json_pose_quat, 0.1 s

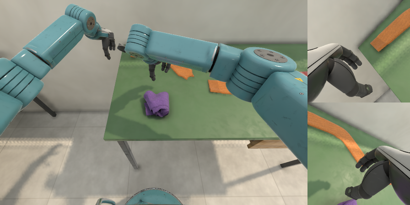R 598 -22 896, 3 -1 -100, 76 -64 3, 54, tips 15 12 124, 21 81 125, 4 81 126. L 744 206 898, 3 0 -100, -100 8 -3, 54, tips 15 -12 124, 21 -81 125, 4 -82 125. Base. Head 0 54. Camera 167 0 1287, 58 0 -81, 0 -100 0
{"right": {"position": [0.598, -0.022, 0.896], "rotation": [0.012, 0.906, 0.422, 0.009], "gripper": 0.054, "thumb": [0.015, 0.012, 0.124], "index": [0.021, 0.081, 0.125], "middle": [0.004, 0.081, 0.126]}, "left": {"position": [0.744, 0.206, 0.898], "rotation": [0.011, -0.678, 0.735, -0.011], "gripper": 0.054, "thumb": [0.015, -0.012, 0.124], "index": [0.021, -0.081, 0.125], "middle": [0.004, -0.082, 0.125]}, "base": [0.000, 0.000, 0.000], "head": [0.000, 0.948]}

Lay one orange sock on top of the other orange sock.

{"right": {"position": [0.599, -0.023, 0.896], "rotation": [0.012, 0.906, 0.423, 0.010], "index": [0.021, 0.082, 0.125], "middle": [0.004, 0.082, 0.126]}, "left": {"position": [0.744, 0.207, 0.897], "gripper": 0.055}, "base": [0.002, -0.002, 0.000]}
